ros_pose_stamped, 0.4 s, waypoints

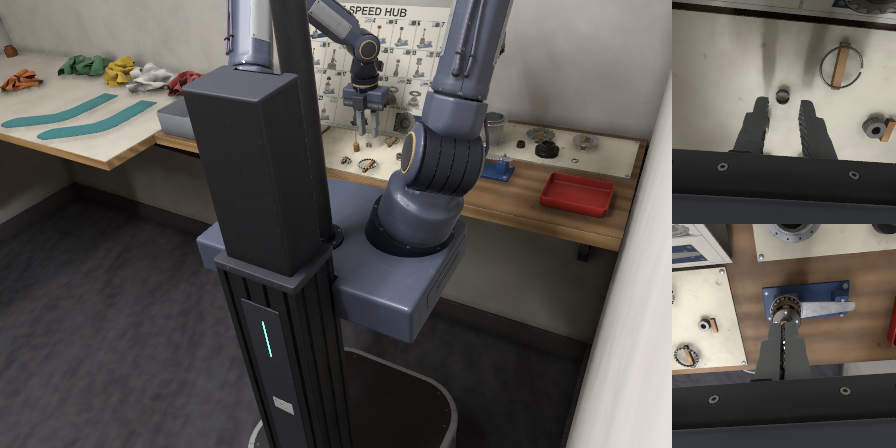R 458 -122 1033, 0 0 -100, 0 -100 0, 2. L 426 138 890, 0 0 -100, 0 -100 0, 27. Base. Camera -661 -476 1501, 67 46 -58, 51 -86 -9
right_pose: {position: {x: 0.4575, y: -0.1224, z: 1.0333}, orientation: {x: -1.000, y: -0.001, z: -0.002, w: 0.000}}
right_gripper: {position: 0.0016}
left_pose: {position: {x: 0.4261, y: 0.1384, z: 0.8900}, orientation: {x: 1.000, y: 0.001, z: 0.002, w: 0.002}}
left_gripper: {position: 0.0266}
base: {forward: 0.0000, left: 0.0000, turn_left: 0.000}

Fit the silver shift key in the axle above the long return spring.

right_pose: {position: {x: 0.4573, y: -0.1222, z: 1.0062}, orientation: {x: -1.000, y: -0.001, z: -0.002, w: 0.000}}
right_gripper: {position: 0.0003}
base: {forward: 0.0001, left: 0.0000, turn_left: 0.000}
